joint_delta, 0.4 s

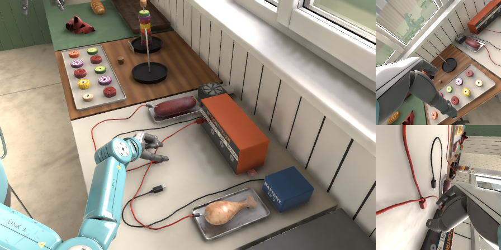R joints 79 46 -75 118 30 -43 -18, 614 -102 42, 78 -8 -62, 10 100 0, 29, tips 16 16 124, 15 77 125, 6 43 74. L joints 45 99 25 117 105 -99 31, 398 405 336, 0 0 -100, -100 0 0, 96, tips 15 12 123, 21 -106 124, 4 -106 125. Torso joints 131. Base. Camera 410 -749 731, 31 69 -65, 91 -41 0

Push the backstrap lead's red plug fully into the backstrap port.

R479494500490478507508494t500505501i500495500m500500499 B500500500
